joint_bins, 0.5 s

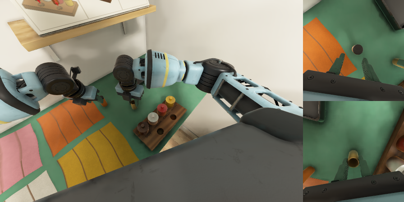R joints 105 16 -81 91 76 -95 108, 506 -31 52, 0 0 -100, -58 -82 0, 29. L joints 117 39 -94 105 73 -72 48, 558 142 81, 29 -12 -95, -37 -93 0, 49. Torso joints 369. Base. Head -19 54. Camera 197 -24 480, 55 -19 -81, -32 -95 0

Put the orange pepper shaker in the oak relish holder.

148 133 140 146 151 109 141 53 128 128 128 128 128 128 128 113 128 128 128 128 128 128
